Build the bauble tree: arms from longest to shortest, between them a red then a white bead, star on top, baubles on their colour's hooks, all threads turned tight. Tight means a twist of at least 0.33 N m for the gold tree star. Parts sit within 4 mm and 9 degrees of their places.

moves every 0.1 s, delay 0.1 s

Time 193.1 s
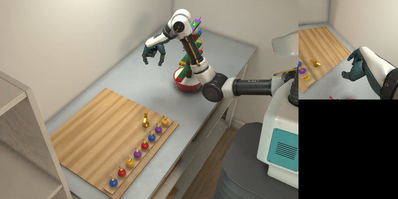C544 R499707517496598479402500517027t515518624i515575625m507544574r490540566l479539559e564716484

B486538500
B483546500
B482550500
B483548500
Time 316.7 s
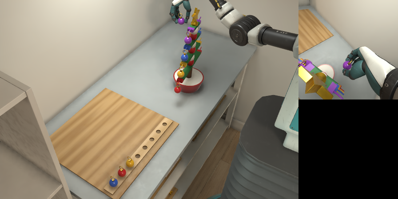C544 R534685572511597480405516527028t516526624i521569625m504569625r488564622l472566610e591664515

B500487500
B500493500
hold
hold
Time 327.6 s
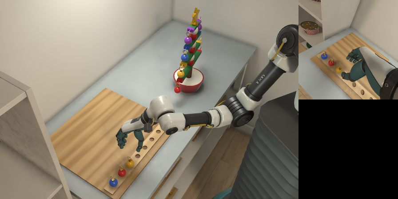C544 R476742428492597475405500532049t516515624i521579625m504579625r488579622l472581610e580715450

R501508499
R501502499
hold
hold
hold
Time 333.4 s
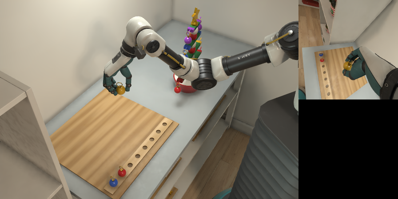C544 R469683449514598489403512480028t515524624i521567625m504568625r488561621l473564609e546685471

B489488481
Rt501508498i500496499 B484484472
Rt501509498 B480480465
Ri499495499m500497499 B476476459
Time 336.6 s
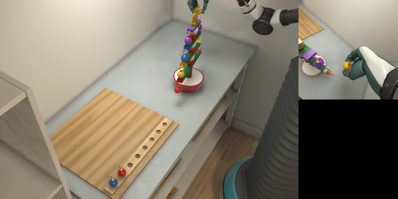C544 R554684589506598483408512536028t515524624i521567625m504568625r488561621l473563609e630685565

R508518500499496504500
R512532501498495505500i500497500
R516545503497495506500t501507499
R518552502497495506500
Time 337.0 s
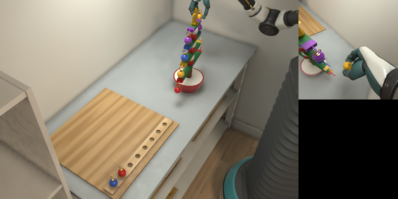C544 R558696590501598481405507530028t515524624i521567626m504568625r488561621l473563609e644691571

R518553500497495506500
R517551497497494505500t500505499m501498500
R513542495497494504500t499504499i500497499
R507531492497495503500t499503499
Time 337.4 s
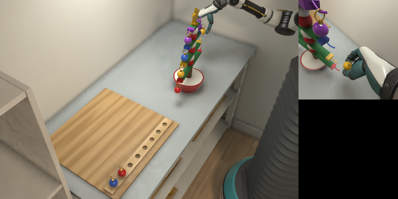C544 R564716589496597477403501522029t515524625i521567626m504568626r488561621l473563609e663694575

R501520490498496502500i500498499m500498499
R496511487
R495506487t501506499i500498500
Rt501509498i500496499m500497499
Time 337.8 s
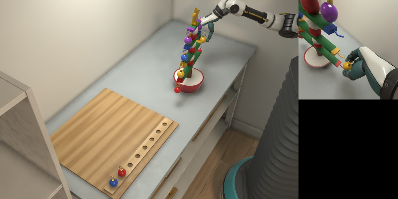C544 R563723585495597475402500519029t515524624i521567625m504568626r488561621l473563609e664698572

Rt501511498i499495499
Rt501510498
Rm500496499
Rt501508499i500495499
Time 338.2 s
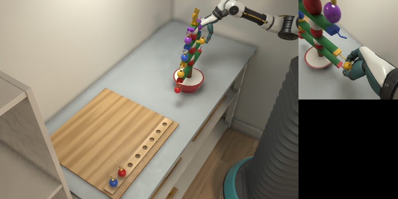C544 R563723585495597475402500519028t515525624i521567625m504568626r488561621l473563609e664698572

hold
R499499497
R496501493500499501500t500507499i500496499m500497499
R493502488499499501500t500505499i500497499
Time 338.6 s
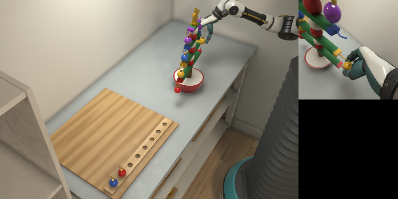C544 R562723584495597475402500519028t515524625i521567625m504568626r488561621l473563609e663699571

R492502485t500504499m500498499
R492502485i499498499
R493503486i499498500
R495504489t500507499i500497500
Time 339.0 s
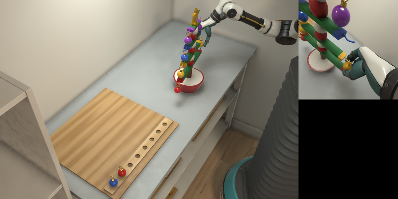C544 R559725578495596474402499518029t515524624i521567625m504568625r488561621l473563609e659702565

R498505493t501509498i500495499m501497499
R500504496
Rt500507499i500496499
hold
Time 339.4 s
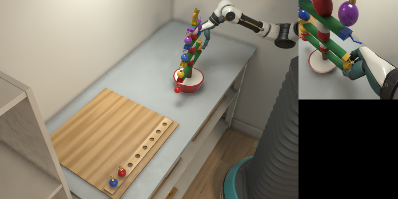C544 R558727577495596474402499518028t515525624i521567625m504568625r488561621l473563609e658704563

hold
Ri499496499
Rm500497500
R501499499t500506499
Ri500497500
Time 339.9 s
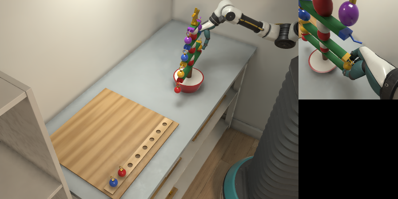C544 R558727577495596474402499518028t515524624i521567625m504568626r488561621l473563609e658704563

Rt500505499m500498499
Rt500504499
Rt500503499i500498499
hold
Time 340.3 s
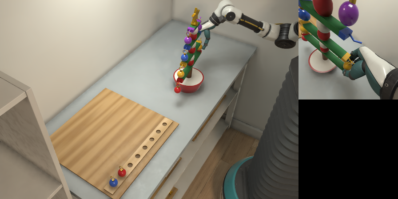C544 R558727577495596474402499518028t515524624i521567626m504568626r488561621l473563609e659704563

Rt500502500i500499500m500499500
R501499499t500501500i500500501m500500501
Rt500498500i500502500m500502500r500502500l500502500
Rt500496500i500504500m500504500r500505500l500505500
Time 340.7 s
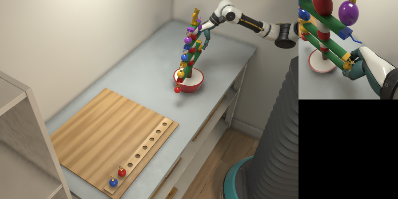C544 R559727577495596474402499518030t515523624i522568626m504569626r488562621l473563609e659704563

Rt500491500i500511499m500509499r500510500l500511500
Ri500511500m500509500r500515500l500513500
Rt500495500i500507500l500513500
Rm500502500r500508500
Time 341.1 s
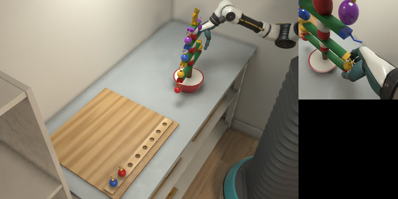C544 R559727577495596474402499518048t515515624i522579626m504578626r488576621l472577610e659704563

hold
hold
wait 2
R501496502
R502492508
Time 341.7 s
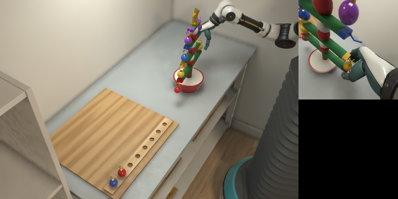C544 R559727577495596474402499518049t515515624i522579626m504578626r487579621l472581610e659704563

R503487515
R504482521
R503476521500501499500
R499470518500502498500
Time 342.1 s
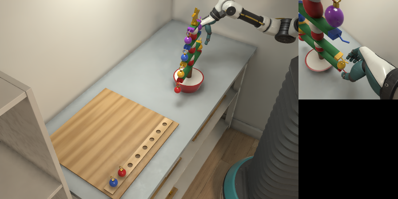C544 R560721585495596474402500519049t515515624i522579626m504578626r487579621l472581610e659698570

R494463512501503496500
R488454509502505494500
R483448505502507493500
R479446500503509493500
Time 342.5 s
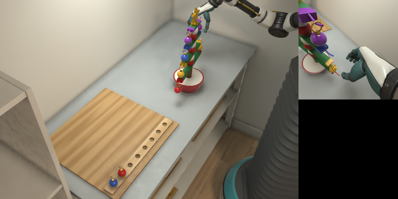C544 R556704589500597475403506525049t515515624i522579626m504578626r487579621l472581610e646692571

R477449494504511493500
R476455487506511493500
R478465484506510494500
R484476485505508496500
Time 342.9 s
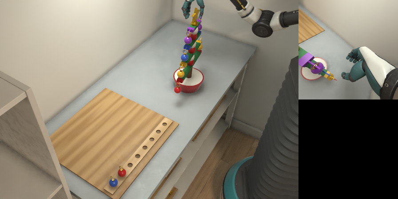C544 R546687586506598481409513539049t515515624i522579626m504578626r487579621l472581610e623685559

R491487489504505498500
R497494495
hold
hold
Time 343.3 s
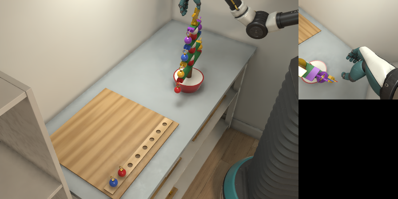C544 R544684584507598484411513544049t515515624i522579626m504578626r487579621l472581610e618683554

hold
hold
B504504506
B510511518
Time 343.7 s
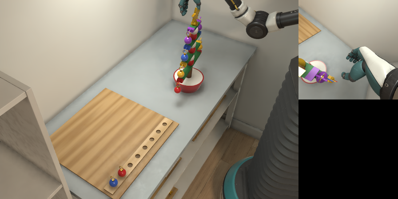C544 R543684583506598484411513543049t515515624i522579626m504578626r487579621l472581610e617683553

B518521533
B526530546
B532538558
B536543566
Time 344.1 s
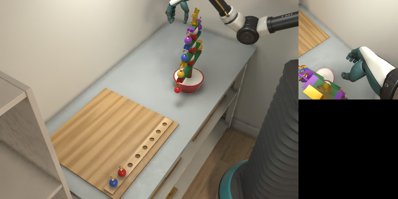C544 R519684556508598485406513532049t515515624i522579626m504578626r487579621l472581610e596683535

B539548573
B540550576
B540550576
B539548574
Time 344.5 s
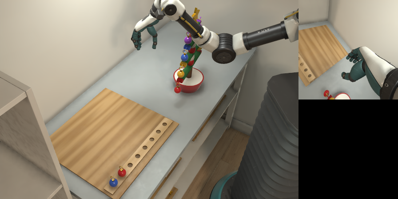C544 R484684502512598487402513511049t515515624i522579626m504578626r487579621l472581610e565683499

B536544569
B532539561
B527532549
B520524537
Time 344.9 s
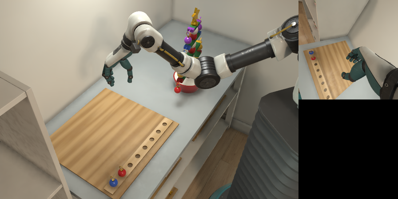C544 R466684453514598490401513493049t515515624i522579626m504578626r488579621l472581610e546683465

B512514523
B505505510
hold
hold
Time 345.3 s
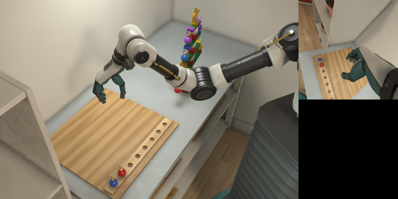C544 R463684442514598490401513489049t515515624i522579626m504578626r488579621l472581610e542683457

hold
hold
hold
hold
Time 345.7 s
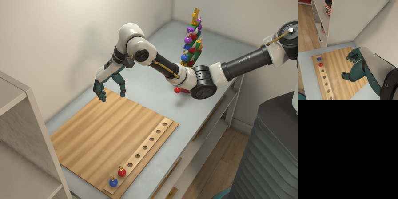C544 R463684442514598490401513489049t515515624i522579626m504578626r488579621l472581610e542683456

hold
hold
R502503498500502501500
R503509493500505501500
